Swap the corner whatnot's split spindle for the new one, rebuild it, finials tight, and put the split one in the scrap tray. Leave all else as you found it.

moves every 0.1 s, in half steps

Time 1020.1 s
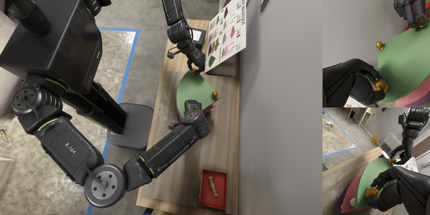C570 R518670304500600498512501599020t513522604i520554605m505555604r492533550l482533545e459610239 L528670357499600501419498558019t512478604i521445606m505448605r492466551l483467546e486602438

R501498504504618499500t500512497r500501498l500501499 L501500498498618499500
R501498504504612499500e485456485 L506500498496612499500r500500498l500499498e506500490
R499498504504610499500e489496489 L503500497496612499500
R500498506502620499500 L499498498496622499500
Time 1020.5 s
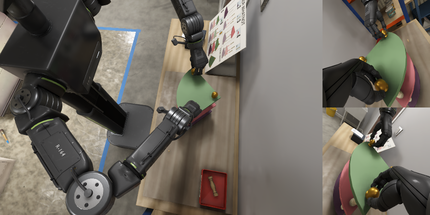C570 R518671305500600499569501573020t511522604i520554605m505555604r492534548l482534544e455603235 L528670356499600502469498595019t513478604i521446606m505448605r492466549l482466544e486600437

R501498504504632499500 L495498497496634499500
R503496503503644497500e534530532 L496498499496644501500i498509497m500504498r500499499l500499499e537556425
R505496503503640495500e553516554 L494498500494638502500
R502496501501602496500t504513497m501495499r500501499l500501499 L496498501495600504500
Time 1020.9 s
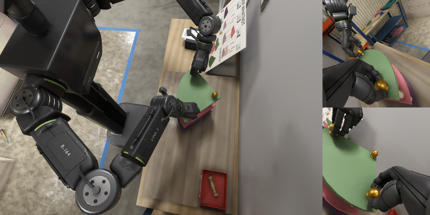C570 R518671305499600501600501508019t510522604i520554605m505555604r492534548l482534544e458608238 L528670356501600501542499591019t513478604i521445606m505448605r492466548l482466543e491609428

R499496502499548496500t503509498i499496499m501497499e526488526 L495498504496546501500t500493498i499507498m500503499
R496498501498472499500t501503500i500499500m500499500r499500500l500500501 L495500505500472500500t500498500i500502500m500501500
R494498500498412499500t500499500i500501500m499501500r500499501l500499501e467472466 L494500508502412499500t501500500i500499500m500499500e474482563
R493498498496376501500i500502500m499502500 L494500508500376500500t501501500i500498500m500499500e463464583
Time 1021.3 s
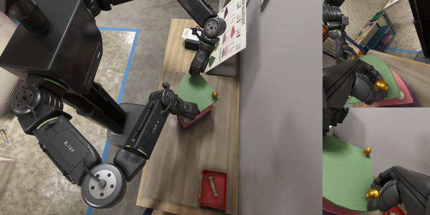C570 R518670305500600500600500504021t510521605i520554605m505556605r491534548l482534544e459606239 L528670356500600501546499589021t512479604i521445606m506447605r492466548l482465543e492609428

R493498498498366501500t499499500i500503500m500502500 L496500509500364500500t501502500i500498500m500499500
R498496499499374498500t499498500i500502500m500502500 L498498507498370499500t500503500i500498500m500499499
R501496498501386498500t500494500i500506500m500506500r500500501l501500501 L497496505496382499500t500506500i499493499m500494499r500500502l500500501
R506494498503396497500t502493500i500509500m501508500r500499502l501499503e502526501 L494496502496392499500t500507500i499491499m500491499r500500503l501502502e489450511
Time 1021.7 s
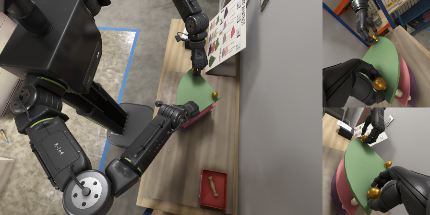C570 R517671305499600498578502563026t510520605i520557605m504559605r492534548l482534544e455600236 L528671357500600503484497599027t513481604i521441606m506443606r492466548l482465543e486600437

R504496499501394498500i500507500r500501504 L491496498496392501500t500504500i498492499m499490499r500501503l500501504e493490510
R500498500502384499500t502497500m501502500r500500504 L493496496496386499500i499497500m500495500r500501505l500501503e501524502
R496498501502374499500t501503500i500497500m500495500r500500503l500501503 L499496496497374497500t500496500i500502500m500502500r500500505l500500505
R497498503504364499500r500499502l500500503 L503494497496364495500t500491499i500505500m500506500r500500503l500500503
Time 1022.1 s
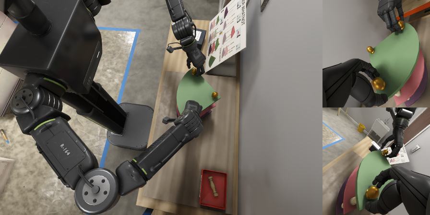C570 R518670304500600498521502598038t512514605i520565605m505565605r492534553l482533547e458608238 L527671357498600502425497566039t513486604i520434605m505434605r492467553l482467547e486600438

R495496504504380499500t501506500i500495500r500500503l500500503 L504494499496380495500t499494500m500503500r500500502l500500503
R497498503504418501500t500505500i500495500m500495500 L501494498497420497500t499496500i500505500m500504500
Rt500505500i500495500m500495500 L500496500499458496500t500498500i500505500m500504500
R496498501t500504500i500495500m500495500 Lt500497500
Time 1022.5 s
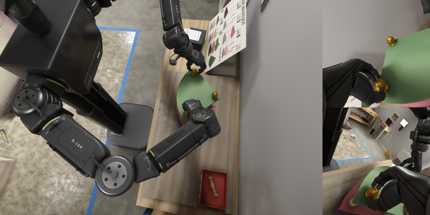C570 R518670304500600501470500596027t513520605i520559605m505559605r492534555l482533550e465613246 L528670357499600499402500521029t512480604i520439605m505439605r492467555l482467550e489604433

Rt500505500i500495500m500495500 Lt500501500i500505500m500504500
Rt500500499i500495500m500495500 Lt500502500i500504500m500504500
Ri500494500m500499500 Li500504500
Rt501505499i499498500m500498499 Li500499500m500504500
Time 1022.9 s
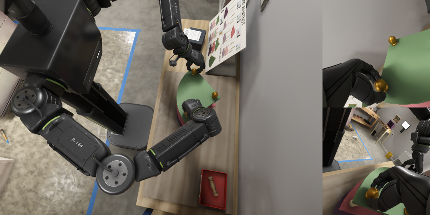C570 R518670304500600501467499594022t512521605i521555606m505555606r492534556l482533550e465613247 L528670357500600500401500516024t512480604i520443605m505444605r492467555l482467550e489604433

Rt501511498i499497499m500497498r500500498l500500498 Li500499500m500504501
R498500499499500498500t501514497i498496498m500495498 Lm500504501
Rt501510498i499496498m500496498r500500497l501500498 Lt501498500i500501500m500499500
Ri499495498m500495498l501500498 Lt501494499i500504499m500501498l500500499
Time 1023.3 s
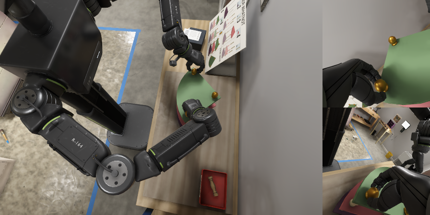C570 R518670304501600500467500594020t512523604i520555605m505555605r492534554l482533548e465613246 L528670357500600500401500516024t512481604i520443605m505447606r492467555l482467550e489604433

R496498501r500500498 Lt501489498i499506499m500504498r500500498l500500498
R496498501500502500500r500500498l500500498 L496500499500504500500t501491498m500504498l501500498
R496498501500536500500 L498500499501538502500t500494499i499504499m500503499r500500497l501500498e490490515
R497498503500582500500r499500498l500500498 L499500498501582502500t501493499i500505499m500504499l501499498
